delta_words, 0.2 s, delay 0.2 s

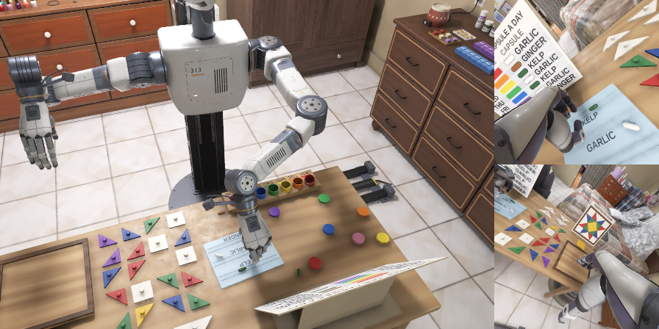R -531 747 798, 0 100 0, 27 0 -96, 96, tips 15 -12 123, 21 106 124, 4 106 125, -13 107 122, -28 104 102. L 20 977 612, 0 100 1, -40 -1 92, 7, tips 17 -31 106, 18 -63 108, 7 -43 74, -10 -40 66, -22 -40 59. Base. Camera 1025, 1 71 71, 100 -1 0

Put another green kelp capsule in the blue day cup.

R right 0 tipaway 0 L left 6 down 26 near 18 tipnear 1 open 1t500501500i500500500m500500500r500501500l501501501 B500500500
